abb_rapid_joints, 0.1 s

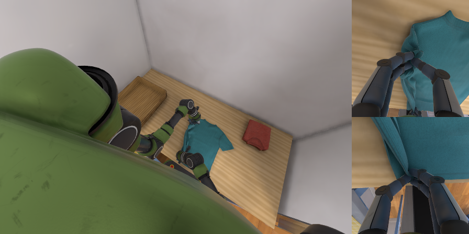R joints -59 -19 103 27 -52 136, 207 64 26, 0 0 -100, 4 -100 0, 0, tips 0 -6 146, 12 6 148, -12 5 147. L joints -2 2 88 40 -83 94, 494 138 60, 5 0 -100, 10 -100 0, 0, tips 0 10 144, 12 -2 145, -12 -1 146. Torso joints 749. Base. Camera 85 35 935, 38 25 -89, 55 -84 0
T_ROB_R: MoveAbsJ [-59.1,-19.1,102.8,26.5,-51.6,136.4], vmax, fine, tool0;
T_ROB_R: g_MoveTo 0.0;
T_ROB_R: Set_thumb [0.0,-6.4,146.2];
T_ROB_R: Set_index [11.5,5.9,147.7];
T_ROB_R: Set_middle [-11.5,5.3,146.8];
T_ROB_L: MoveAbsJ [-1.9,2.3,88.2,39.7,-83.4,94.4], vmax, fine, tool0;
T_ROB_L: g_MoveTo 0.0;
T_ROB_L: Set_thumb [0.0,10.2,143.8];
T_ROB_L: Set_index [11.5,-1.6,145.3];
T_ROB_L: Set_middle [-11.5,-1.4,146.3];
Set_torso [749.3];
Set_base [0.0,0.0,0.0];

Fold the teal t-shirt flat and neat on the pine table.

T_ROB_R: Set_thumb [0.0,19.2,130.8];
T_ROB_R: Set_index [11.5,-15.9,135.9];
T_ROB_R: Set_middle [-11.5,-13.8,136.7];
T_ROB_L: MoveAbsJ [-5.3,3.1,87.3,39.5,-83.8,93.2], vmax, fine, tool0;
T_ROB_L: Set_thumb [0.0,-9.8,133.5];
T_ROB_L: Set_index [11.5,12.4,137.8];
T_ROB_L: Set_middle [-11.5,15.4,137.0];
Set_base [-0.1,-0.1,0.0];
